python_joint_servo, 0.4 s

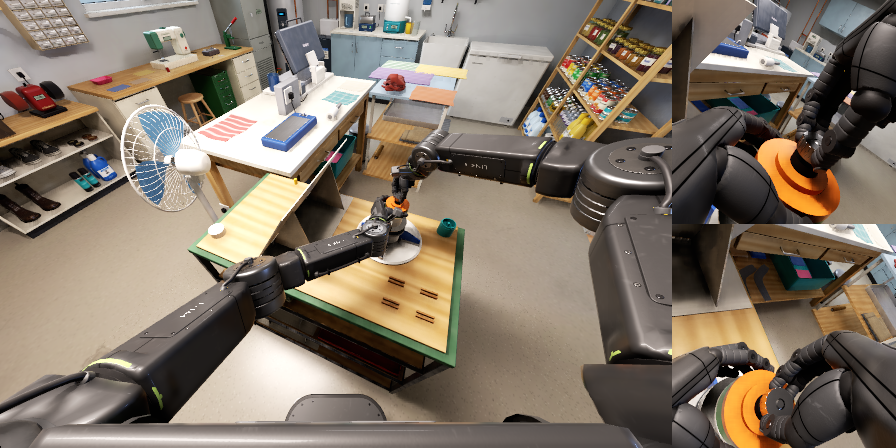R joints 100 33 -118 75 -92 48 -142, 643 -195 212, -18 -2 -98, 97 13 -18, 19, tips 13 23 104, 20 55 105, 5 55 105, -8 35 48, -18 34 43. L joints 53 -7 -79 56 -23 -41 161, 642 -192 171, 47 -81 -36, -86 -50 0, 69, tips 13 2 105, 18 -79 105, 4 -81 105, -11 -78 102, -23 -76 91. Torso joints 852. Base. Head 0 49. Camera 134 -2 669, 66 0 -75, 0 -100 0
right.servo_j([1.746, 0.585, -2.066, 1.307, -1.612, 0.837, -2.477])
right.gripper.move(0.019)
right.move_thumb(0.013, 0.023, 0.104)
right.move_index(0.020, 0.055, 0.105)
right.move_middle(0.005, 0.055, 0.105)
right.move_ring(-0.008, 0.035, 0.048)
right.move_little(-0.018, 0.034, 0.043)
left.servo_j([0.930, -0.114, -1.377, 0.980, -0.406, -0.713, 2.807])
left.gripper.move(0.069)
left.move_thumb(0.013, 0.002, 0.105)
left.move_index(0.018, -0.079, 0.105)
left.move_middle(0.004, -0.081, 0.105)
left.move_ring(-0.011, -0.078, 0.102)
left.move_little(-0.023, -0.076, 0.091)
torso.move(0.852)
base.move(0.000, 0.000, 0.000)
head.move(-0.002, 0.848)

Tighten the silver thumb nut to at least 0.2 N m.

right.servo_j([1.785, 0.533, -2.128, 1.337, -1.738, 0.949, -1.970])
right.gripper.move(0.004)
right.move_thumb(0.014, 0.041, 0.098)
right.move_index(0.019, 0.046, 0.102)
right.move_middle(0.005, 0.046, 0.101)
right.move_ring(-0.009, 0.036, 0.047)
right.move_little(-0.018, 0.035, 0.043)
left.servo_j([0.930, -0.115, -1.377, 0.981, -0.405, -0.715, 2.806])
left.move_index(0.018, -0.078, 0.105)
head.move(0.000, 0.848)
